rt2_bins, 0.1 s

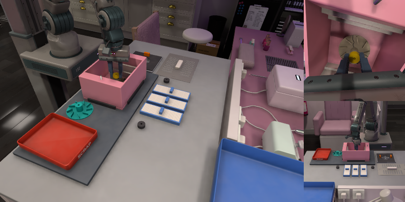R 445 -158 942, 0 1 -100, -95 -32 0, 25. Base. Camera 803 -760 1399, -24 72 -65, 94 35 5

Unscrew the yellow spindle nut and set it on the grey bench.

0 128 128 129 128 128 167 254 128 128 128
